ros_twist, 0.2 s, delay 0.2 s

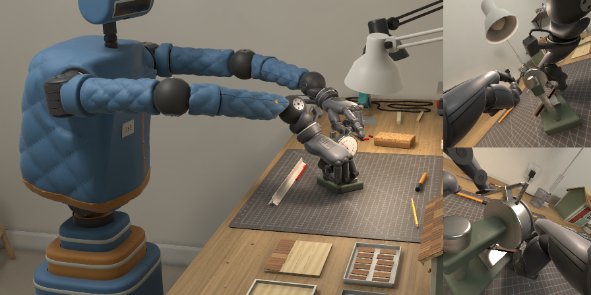R 790 -166 34, 10 13 -99, 89 -46 2, 0, tips 17 34 107, 24 53 109, 6 44 67, -13 41 59. L 793 -31 106, 32 -36 -88, -70 54 -48, 0, tips 35 -77 95, 30 -110 120, 6 -40 65, -13 -38 59. Camera 1065 -1885 668, -31 91 -29, 95 31 -5

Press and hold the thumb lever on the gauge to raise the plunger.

right_twist: {linear: {x: 0.003, y: 0.001, z: -0.010}, angular: {x: 0.00, y: 0.00, z: 0.00}}
right_gripper: {position: 0.000}
right_thumb: {thumb_x: 0.000, thumb_y: 0.000, thumb_z: 0.000}
right_index: {index_x: 0.000, index_y: 0.000, index_z: 0.000}
right_middle: {middle_x: 0.000, middle_y: 0.000, middle_z: 0.000}
right_ring: {ring_x: 0.000, ring_y: 0.000, ring_z: 0.000}
left_twist: {linear: {x: 0.003, y: 0.003, z: 0.010}, angular: {x: 0.00, y: 0.00, z: 0.00}}
left_gripper: {position: 0.000}
left_thumb: {thumb_x: 0.000, thumb_y: 0.000, thumb_z: 0.000}
left_index: {index_x: 0.000, index_y: 0.000, index_z: 0.000}
left_middle: {middle_x: 0.000, middle_y: 0.000, middle_z: 0.000}
left_ring: {ring_x: 0.000, ring_y: 0.000, ring_z: 0.000}
